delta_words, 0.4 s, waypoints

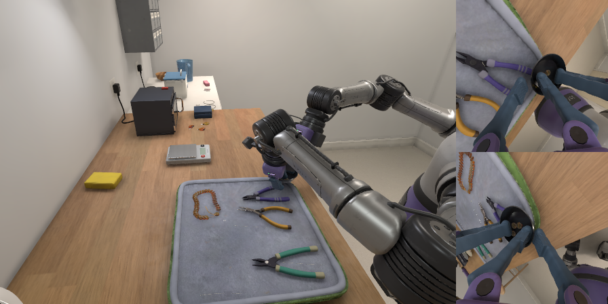R 182 407 639, -38 87 -31, 71 49 51, 3. L 136 407 584, 21 88 43, 38 -47 79, 18. Camera 465, 0 48 88, 100 1 0

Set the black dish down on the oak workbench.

R right 0 close 3 L right 0 tipaway 0 close 18
